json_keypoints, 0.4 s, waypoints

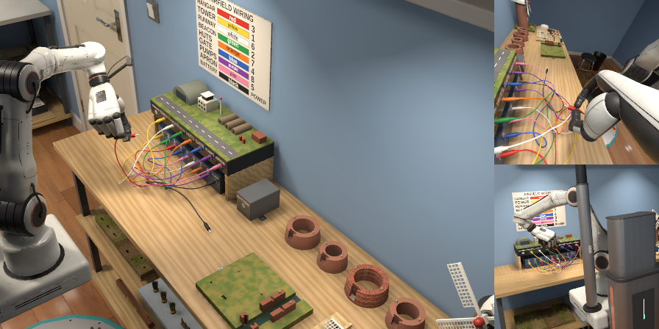R 478 211 166, 26 -21 -94, -53 -85 4, 0, tips 24 53 155, 26 77 157, 9 64 90, -15 61 80, -31 59 73. Base. Camera -134 -1266 1181, 48 65 -59, 80 -60 0
{"arm": {"points": [446.5, 235.7, 279.4, 483.5, 219.2, 166.1, 472.9, 202.3, 166.8], "thumb": [24.3, 52.6, 154.9], "index": [26.5, 77.5, 156.9], "middle": [9.3, 64.2, 89.6], "ring": [-14.7, 60.8, 80.2], "little": [-31.2, 59.0, 72.9]}, "base": [0.0, 0.0, 0.000]}

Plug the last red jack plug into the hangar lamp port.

{"arm": {"points": [456.6, 314.3, 273.3, 497.3, 305.7, 160.2, 490.6, 286.3, 161.2], "thumb": [25.1, 62.2, 150.7], "index": [28.1, 68.5, 151.9], "middle": [9.3, 64.2, 89.5], "ring": [-15.0, 61.2, 79.8], "little": [-30.3, 58.3, 73.0]}, "base": [0.1, 0.0, 0.000]}
